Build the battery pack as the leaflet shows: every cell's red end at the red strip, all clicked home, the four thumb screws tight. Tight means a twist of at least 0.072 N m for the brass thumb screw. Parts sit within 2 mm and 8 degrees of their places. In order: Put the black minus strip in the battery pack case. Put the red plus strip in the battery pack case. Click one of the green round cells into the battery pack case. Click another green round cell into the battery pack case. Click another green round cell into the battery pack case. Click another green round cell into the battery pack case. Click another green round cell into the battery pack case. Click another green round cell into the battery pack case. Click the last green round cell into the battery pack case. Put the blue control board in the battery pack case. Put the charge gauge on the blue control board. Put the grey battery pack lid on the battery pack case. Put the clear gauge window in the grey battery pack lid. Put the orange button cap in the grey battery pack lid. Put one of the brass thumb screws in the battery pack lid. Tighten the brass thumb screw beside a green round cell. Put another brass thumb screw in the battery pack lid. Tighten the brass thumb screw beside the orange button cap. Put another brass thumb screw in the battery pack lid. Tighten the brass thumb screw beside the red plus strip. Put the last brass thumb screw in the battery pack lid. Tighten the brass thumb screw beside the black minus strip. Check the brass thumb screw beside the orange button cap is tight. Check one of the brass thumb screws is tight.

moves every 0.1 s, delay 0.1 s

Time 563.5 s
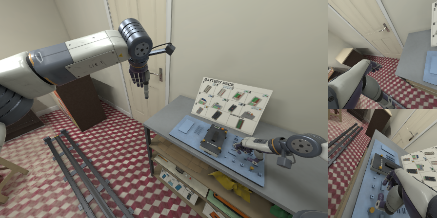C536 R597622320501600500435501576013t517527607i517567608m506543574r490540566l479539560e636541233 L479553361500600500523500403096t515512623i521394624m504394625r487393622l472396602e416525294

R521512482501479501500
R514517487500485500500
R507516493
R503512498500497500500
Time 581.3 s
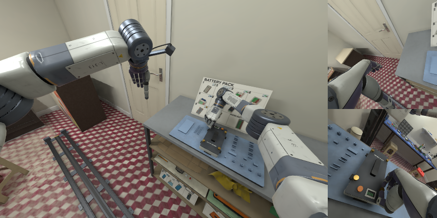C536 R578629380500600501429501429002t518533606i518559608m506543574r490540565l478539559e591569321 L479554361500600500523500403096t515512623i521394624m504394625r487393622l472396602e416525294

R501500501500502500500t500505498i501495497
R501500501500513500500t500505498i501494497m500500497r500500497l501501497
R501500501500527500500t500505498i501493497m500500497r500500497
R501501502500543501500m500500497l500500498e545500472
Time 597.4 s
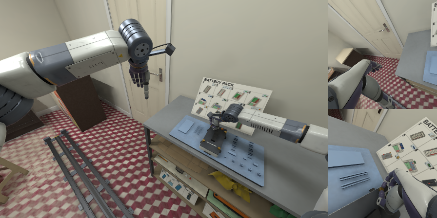C536 R579629380499600500515500599002t517534606i518558608m507545563r490543556l478542551e625566292 L479554361500600500523500403096t515512623i521394624m504394625r487393622l472396602e416525294

R500502501499558500500e473508536
R500502501499561500500
R500502501499561499500
R500502501499561499500
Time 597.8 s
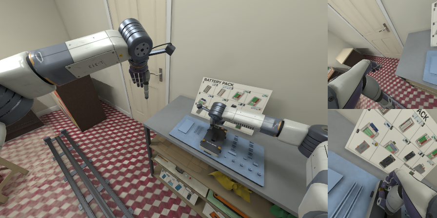C536 R579628380498600501580500560002t516533606i518557608m507545563r490543556l478542551e614569305 L479553361500600500523500403096t515512623i521394624m504394625r487393622l472396602e416525294

R500502501498558500500
R500502501498550500500e464510526
R500502501498538500500e472502520
R500502501499522500500
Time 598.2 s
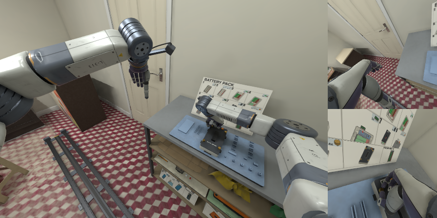C536 R579628379500600502600500493002t515534606i518557608m507545563r490543556l478542551e601573315 L479553361500600500523500403096t515512623i521394624m504394625r487393622l472396602e416525294

hold
hold
R501501502t503505498i501495497
R501500502498498500500t501502499i500498499
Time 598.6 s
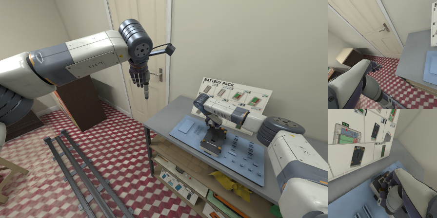C536 R579628379500600502598500480002t515534606i518558608m507545563r490543556l478542551e600573316 L479554361500600500523500403096t515512623i521394624m504394625r487393622l472396602e416525294

R502500502499487500500t500499500i500501500
R502500502499472500500t500497501i500503500
R502501501499457500500t500496500i500504500
R502501500499447500500e536487473
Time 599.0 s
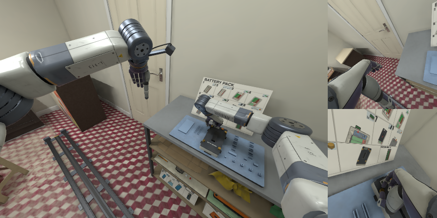C536 R579628380500600501599500512006t515531607i518560608m507545563r490543556l478542551e605571312 L479554361500600500523500403096t515512623i521394624m504394625r487393622l472396602e416525293

R501501499499442500500
R501500500499440500500
R500500500499439500500
R500500501500440501500t501501500i500501500m500499503r500498502l500499502
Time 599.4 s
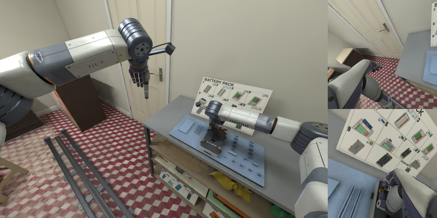C536 R579628380500600500561500579008t515530606i518562608m507545563r490543556l478542551e619567299 L479553361500600500523500403096t515512623i521394624m504394625r487393622l472396602e416525294

R500500501500443501500
R500500501500447501500i499501500m500500506r500498503l501499504
R500500501500452501500m500500505r500498503l501499504e511490484
R500500501501457501500t501500500m500500505r500498503l501499504
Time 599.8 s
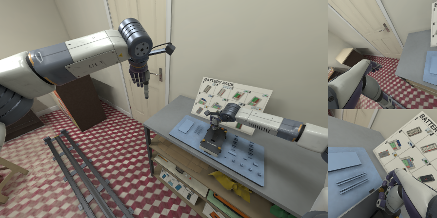C536 R579628380500600499494501600007t516531606i518563608m507544568r490541559l478540555e627564289 L479553361500600500523500403096t515512623i521394624m504394625r487393622l472396602e415525294

R500499502501460501500m499500504r500498503l501499503
R500500501500461501500m499500504r500500502l500499502
R500499501500461501500r500500502l500500502
R499500501500462501500m500500502r500500502
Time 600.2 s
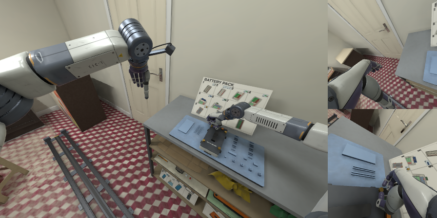C536 R579628381500600499444501583008t517530606i518563608m506543573r490539563l478539558e627563289 L479553361500600500523500403096t515512623i521394624m504394625r487393622l472396602e415525294

R499499501501458500500r500500502
R499500501501453500500
R498500501500447500500r500501501
R497500500500443500500r500501501
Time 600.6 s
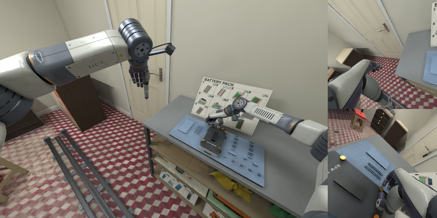C536 R579628381500600500407500536008t517530606i518564608m506543574r490539565l479539559e620567298 L479553361500600500523500403096t515512623i521394624m504394625r487393622l472396602e415525294

R498500500500441500500r500501501
R498500499500440500500
R498500499499443499500r500500501
R498499499499450499500
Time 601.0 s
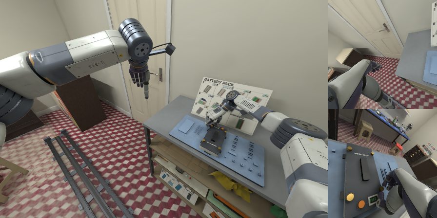C536 R578628380499600501412499452008t517530606i518564608m506543574r490540566l479539559e602571314 L479553361500600500523500403096t515512623i521394624m504394625r487393622l472396602e416525294

R500499499499462499500
R501501499500479498500
R501502499500492498500
hold
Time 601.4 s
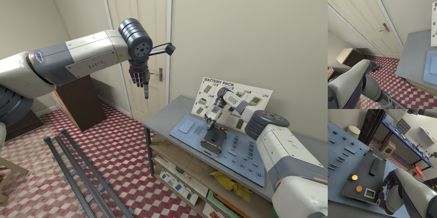C536 R578629380499600501428500431008t517530606i518564608m506543574r490540566l479539559e591570321 L479553361500600500523500403096t515512623i521394624m504394625r487393622l472396602e416525294

R501501500
hold
hold
Rt500502500i500497500
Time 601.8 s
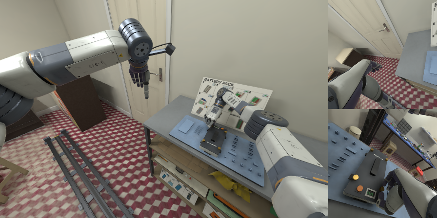C536 R578629380500600500428500431008t517530606i518564608m506543574r490540566l479539559e590570321 L479553361500600500523500403096t515512623i521394624m504394625r487393622l472396602e416525294

Rt501505500i501495500
Ri501494500
Rt500503500i501494499
Rt500498500i500498499
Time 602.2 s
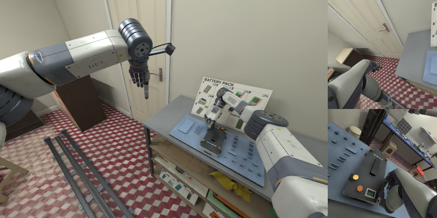C536 R578629380500600500428500431002t518534607i518559609m506543574r490540566l479539559e590570322 L479553361500600500523500403096t515512623i521394624m504394625r487393622l472396602e416525294

Rt500500499i500497498m500500499r500500499
Rt501503497i501495496m500500497r500500497l500500497
Rt500505497i501494496l501500497
Rt500504498m500500497r500500497
R501500500500510500500t500504499i501493497m500500497r500500497l501501498e512497495
R500500501500523500500m500500497l500500498
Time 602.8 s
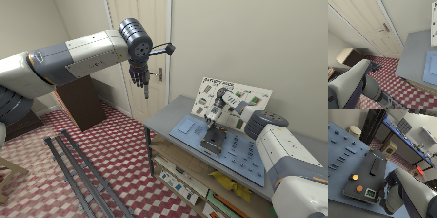C536 R578629380500600500428500431001t518534605i518559608m506544570r490540563l479539556e591570321 L479553361500600500523500403096t515512623i521394624m504394625r487393622l472396602e416525294

R501500501500539500500m500500497r500500497l500500498
R501500501500551501500m500500497r500500497l500500498
R502500502500558501500m500500497l500501498e556500455
R502500501500560501500m500500497r500501498l500501498
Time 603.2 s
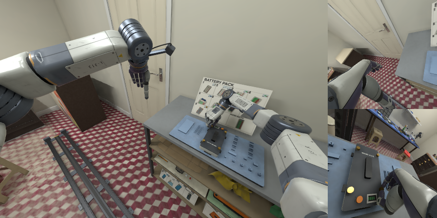C536 R578629381501600500402501478001t518534606i518558608m506544566r490540559l479540553e610571309 L479554361500600500523500403096t515512623i521394624m504394625r487393622l472396602e415525294

R501500501501558501500r500501498l500501498
R501500501501555501500t500505498m500501498e535487459
R501500501501551501500
R501501500500546501500m500501499r499501499l500501499
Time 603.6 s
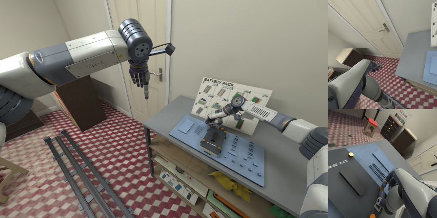C536 R578629381501600500414501552002t518534606i518558608m506544563r490541557l478541551e624566293 L479553361500600500523500403096t515512623i521394624m504394625r487393622l472396602e415525294

R501501500500542501500
R500501500500539500500
R500501500500539500500r500502500
R500501500500539500500
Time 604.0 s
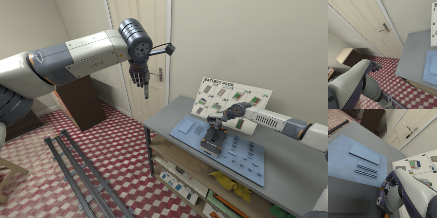C536 R579629381500600499455501589002t517534606i518558608m506545563r490542556l478542551e627564288 L479553361500600500523500403096t515512623i521394624m504394625r487393622l472396602e416525294

R500501501500540500500
R500501501500544500500
R500501501500548500500
R500501501500553500500
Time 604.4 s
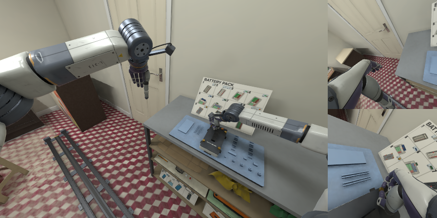C536 R579629380499600500508500600002t517534606i518558608m506545563r490543556l478542550e626565291 L479553361500600500523500403096t515512623i521394624m504394625r487393622l472396602e416525294

R500501501500558500500
R500501501499560500500e469510538
R500501501499561499500
R499501501499561499500
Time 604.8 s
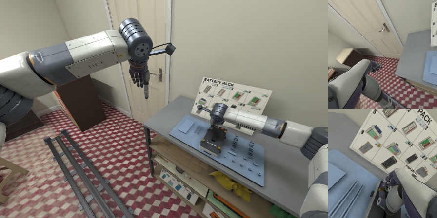C536 R579629380498600501574501567002t516534606i518557608m506545563r490543556l478542550e615569304 L479553361500600500523500403096t515512623i521394624m504394625r487393622l472396602e416525294

R499502501498561499500
R499502501498553500500t504506497r500500499e462510529
R499502501498544500500
R500502501499528500500e480499515
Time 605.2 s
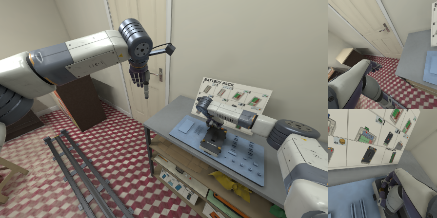C536 R579629380499600502600501498002t516534606i518558608m506545563r490543556l478542550e602573314 L479553361500600500523500403096t515512623i521394624m504394625r487393622l472396602e416525294

R500502501498513500500
hold
hold
hold
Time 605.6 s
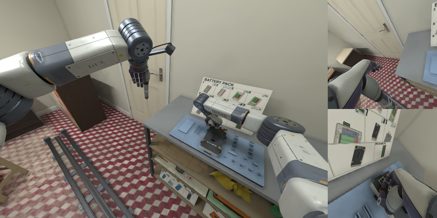C536 R578628379500600501598500481002t517534606i518558608m506545563r490543556l478542550e600572316 L479553361500600500523500403096t515512623i521394624m504394625r487393622l472396602e416525294

R501501501t502503498i501497498
R501500502499498500500t500501500i500499500
R501499502499488500500t500498500i500502500
R501500501499474500500t500495502i499504500
R502501500499458501500t500496500
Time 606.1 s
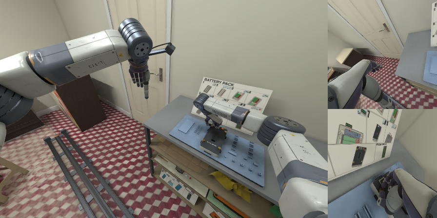C536 R579628380500600501600500491004t516533606i518559608m506545563r490543556l478542550e602571314 L479553361500600500523500403096t515512623i521394624m504394625r487393622l472396602e416525293

R501500499499448500500t501499500i500503500m500499505r500498504l500498504
R501500499500443500500m500500506l500499503e538487468
R500500500500442500500m500500506r500498507l501498506
R501500501500441500500m500500506l501499503
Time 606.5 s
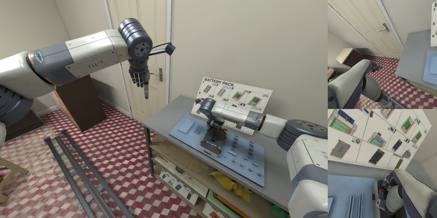C536 R579628380500600500583500556007t517531606i518563608m506544568r490541559l478541553e616567303 L479553361500600500523500403096t515512623i521394624m504394625r487393622l472396602e416525294

R500500501500441500500m500499505r500500504l500500502
R501500501500443501500r500500502l500500502
R500500501500446501500r500500502
R500500501500451501500
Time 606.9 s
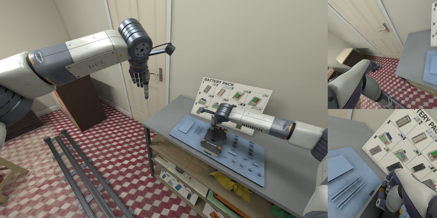C536 R579628380500600499520501598007t517531606i518563608m506543573r490540564l478540557e626565291 L479553361500600500523500403096t515512623i521394624m504394625r487393622l472396602e415525294

R500500501500456501500m500500501r500500501l500500501
R501500501500460501500r500500501l500500501
R500500502500461501500e499498502
R500500502500461501500l501500501
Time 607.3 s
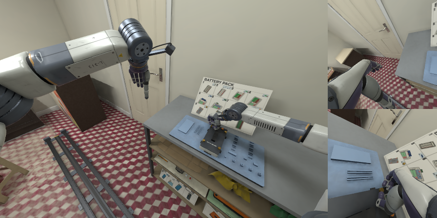C536 R579628380500600499462501593007t517531606i518563608m506543574r490540566l478540559e627564288 L479553361500600500523500403096t515512623i521394624m504394625r487393622l472396602e416525294

R499499502501461501500
R499499501501458500500
R499500500501454500500
R498500500500450500500
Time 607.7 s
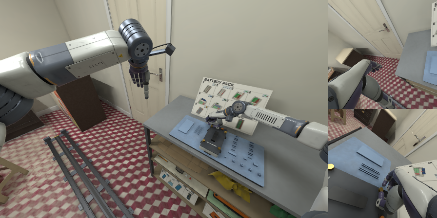C536 R578628381500600500415500553007t517531606i518563608m506543574r490540566l479540559e623566294 L479554361500600500523500403096t515512623i521394624m504394625r487393622l472396602e415525294

R498500500500446500500
R498500500500443500500
R498501499500440500500
R498500499499444499500
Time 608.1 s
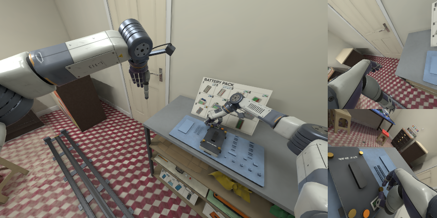C536 R578628381500600501400500491007t517531606i518563608m506543574r490540566l479540559e608571309 L479554361500600500523500403096t515512623i521394624m504394625r487393622l472396602e415525294

R498499499499453499500e449495537
R499499499499467499500
R501501499500482498500
R502502500
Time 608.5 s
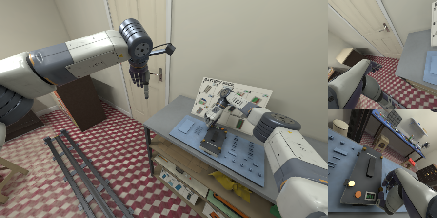C536 R577628380499600500421499439007t517531606i518563608m506543574r490540566l479540559e594570320 L479554361500600500523500403096t515512623i521394624m504394625r487393622l472396602e416525293

R502502500500499499500
hold
hold
hold
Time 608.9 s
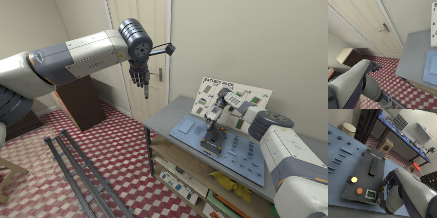C536 R578629380500600500422500437007t517531606i518563608m506543574r490540566l479540559e593570320 L479554361500600500523500403096t515512623i521394624m504394625r487393622l472396602e416525294

Rt500505500i500495500
R500500500
Ri500495500
Rt500498499i500499499
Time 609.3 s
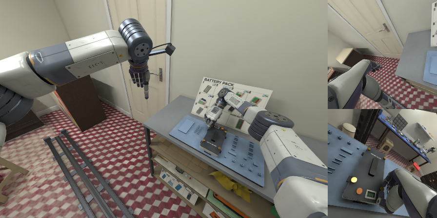C536 R577629380500600500422500437002t517534607i518560609m506543574r490540566l479540559e593570320 L479554361500600500523500403096t515512623i521394624m504394625r487393622l472396602e416525294

Rt501501498i501497498m500500499r500500499l500500499
Rt501504497i501495496m500500497r500500497l500500497
R501500500500506500500i501494497
R501500501500518500500t500505498i501494497m500500497r500500497l501500497
R502500501500533500500m500500497r500500497
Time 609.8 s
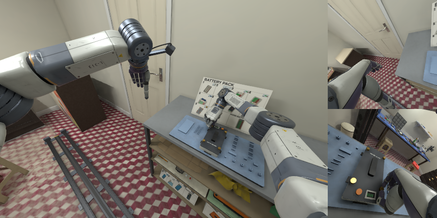C536 R578629380500600500417500445001t518534605i518559607m506543571r490540563l479540556e596570318 L479554361500600500523500403096t515512623i521394624m504394625r487393622l472396602e416525294

R502500501500547500500m500500497r500500497l500501498e549500465
R503500501500555500500m500500497r500500497l500500498
R502501501500559501500m500500497r500500497l500500498
R502500501501558501500m500500497l500501498
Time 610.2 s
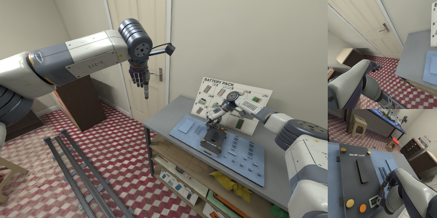C536 R578629381501600499402501519001t518534605i518559607m507544567r490540559l479540553e615570304 L479553361500600500523500403096t515512623i521394624m504394625r487393622l472396602e415525294

R502500501501554501500m500500497r500501498l500501498e534487460
R502500501501550501500
R501500501501545501500m500501498r500501498l500501499
R501501500500541501500
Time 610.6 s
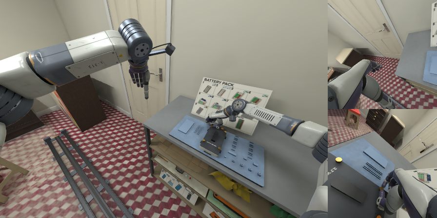C536 R579629381501600500429501570001t518534606i518558607m507544564r491541557l479541552e625565291 L479554361500600500523500403096t515512623i521394624m504394625r487393622l472396602e416525294

R500501500500538501500
R500501500500538500500i501495498m500501499r499502499
R500501500500539500500
R500501500500540500500
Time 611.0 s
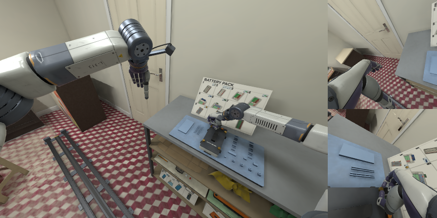C536 R579629381500600500472500596002t517534606i519558607m507545563r490543556l478542551e627564288 L479554361500600500523500403096t515512623i521394624m504394625r487393622l472396602e415525294

R500501500500544500500
R500501500500549500500
R500501501500555500500
R499501501499558500500
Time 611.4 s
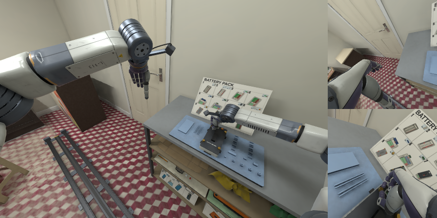C536 R579629380499600501544500590002t517534606i519557607m507545563r490543556l478542551e624566293 L479553361500600500523500403096t515512623i521394624m504394625r487393622l472396602e416525294

R499502501499559500500e469510538
R499502501499559500500
R500502502499559499500
R500502502498560500500t503506496
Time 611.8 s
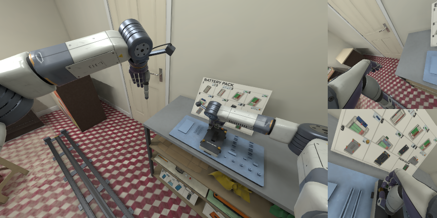C536 R579629380498600502591501542002t515533607i519557607m507545563r490543556l478542551e612571307 L479554362500600500523500403096t515512623i521394624m504394625r487393622l472396602e416525294

R500502502498554500500e462510530
R500502502498545500500
R500502502498529499500e478499516
hold
